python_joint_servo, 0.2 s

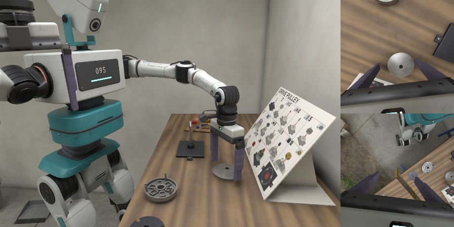R joints 144 70 -106 113 -58 115 -106, 320 -339 1160, 0 1 -100, 44 90 1, 128. L joints 86 12 -98 55 -88 81 -88, 590 104 856, 0 0 -100, -77 64 0, 128. Torso joints 362. Camera 765 -570 1273, -48 83 -30, 87 49 -5
right.servo_j([2.510, 1.228, -1.842, 1.970, -1.008, 2.002, -1.859])
right.gripper.move(0.128)
left.servo_j([1.498, 0.217, -1.703, 0.951, -1.543, 1.405, -1.531])
left.gripper.move(0.128)
torso.move(0.362)

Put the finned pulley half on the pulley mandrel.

left.servo_j([1.473, 0.209, -1.712, 0.936, -1.554, 1.381, -1.537])
